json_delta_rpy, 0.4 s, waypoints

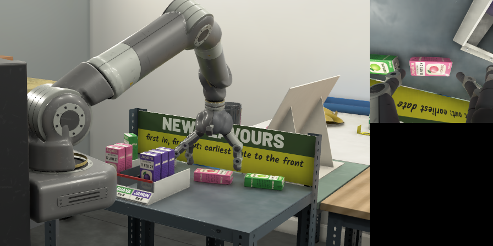R 724 247 68, 12 12 -99, -59 81 2, 126, tips 0 -76 176, 30 125 157, 0 73 178, -30 124 157. Base. Camera -526 -1129 560, 62 76 -20, 78 -63 3

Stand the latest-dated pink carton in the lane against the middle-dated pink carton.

{"arm": {"position": {"x": -1.1, "y": 0.2, "z": -39.6}, "rotation": {"roll": 0.0, "pitch": 0.0, "yaw": 0.5}, "thumb": {"thumb_x": 0.0, "thumb_y": -0.1, "thumb_z": -0.7}, "index": {"index_x": 0.0, "index_y": -0.3, "index_z": 0.3}, "middle": {"middle_x": 0.0, "middle_y": 0.4, "middle_z": 0.6}, "ring": {"ring_x": 0.0, "ring_y": -0.8, "ring_z": 0.0}}, "base": {"forward": -0.1, "left": 0.0, "turn_left": 0.0}}
